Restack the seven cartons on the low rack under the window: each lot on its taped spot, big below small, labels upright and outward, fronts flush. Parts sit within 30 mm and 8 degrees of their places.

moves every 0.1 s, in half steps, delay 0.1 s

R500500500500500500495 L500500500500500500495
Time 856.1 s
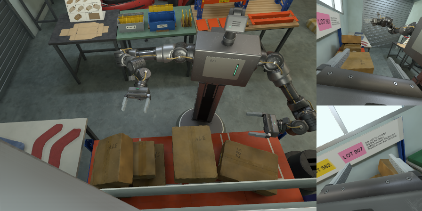C557 R460698371481507402403516520110e430713483 L604721363402507518518509598110e703753391

R502508494502498498500 L490502501504500496500
R505518484504496494484 L476504502509500489485
R510534471507492489500 L455506504516498479500
R514550457511488483495 L437508505522496472495
R516552455511486483500 L437512505523494470500
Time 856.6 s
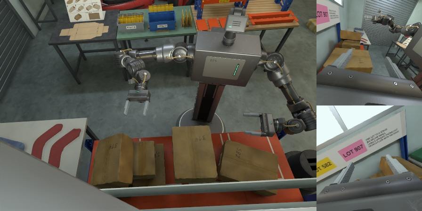C557 R461702367485511402404520517089e430714482 L598722364403515518518500598089e701751387

R515540463509488487492 L450510502518494475492e476460456
R519534469509490489500 L464510503514494479500e487460467
R527532470509490489495 L467510505514492479494e485458467
R531532468509488489500 L470512504514490477500e479462468
R529532468509488491493 L472514500512488479494e482462470
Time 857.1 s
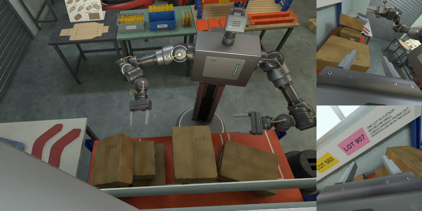C557 R466712358497521402405531510076e432723473 L587724365407533516510482598075e693742377

R527528470507488493500 L474514496512488481500e488458475
R531528470507488493493 L478514498510488481493e494454475
R535526471509488493500 L482514497510486481500e486452475
R539528469509486493495 L486516495508484479495e488458477
R537526469508486495500 L487514493508482481500e488454479
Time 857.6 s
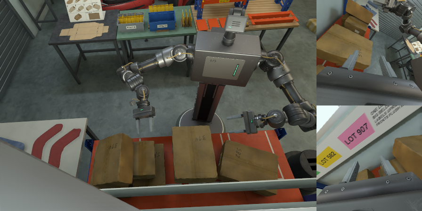C557 R475720349510528404407537501057e435730461 L580728364413549508493472596057e689730369

R534524473506488495493 L489514491507484483492e494452481
R536522473506488495500 L493512489505482484500e495458486
R544526472508486495495 L497514486505478482496e487456483
R544522472508484497500 L499514484503476482500e491458485
R538520477506488499492 L501512484503480486492e495462490
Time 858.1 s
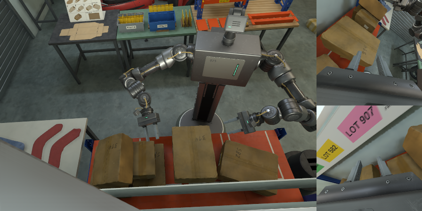C557 R483726343521532408409541494045e439734453 L579732361420560498475470592045e687721365

R536518477506488499500 L505510482501478488500e497458492
R546524476508484499496 L510512479501474486496e495450492
R546520476508484499500 L512510477501472486500e497446492
R540516479506488499492 L512506477501476490492e495456494
R538516481506490500500 L516506477501476492500e496462496
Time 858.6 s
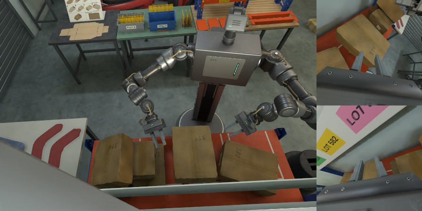C557 R494731337533538413411543485026e443736443 L580734356429569483453472584027e686709363

R542518479508486501495e508504475 L520504472499472490495e498452496
R544514480508486503500e522498458 L523500468497470492500e500442498
R538514483508488503495 L523500470497474494494e502442502
R535516485506488502500 L526500472496476496500e504452504
R533512485506488502492 L529494468494474496493e506450504
